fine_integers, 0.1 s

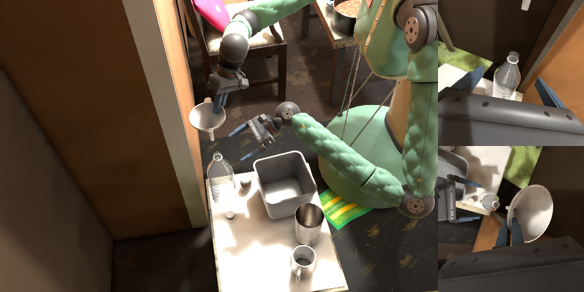R 744 283 880, 36 29 -89, 70 55 46, 6. L 691 287 679, 89 20 -41, 22 -97 0, 110. Camera 754 1245 1866, 0 -64 -77, -99 12 -10
74416,28287,88030,12486,25802,6378,564,69116,28703,67859,-25202,-2852,-16392,10956

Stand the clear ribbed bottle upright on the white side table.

74498,28280,88058,12499,25809,6384,624,69272,28668,67593,-25202,-2851,-16398,10956
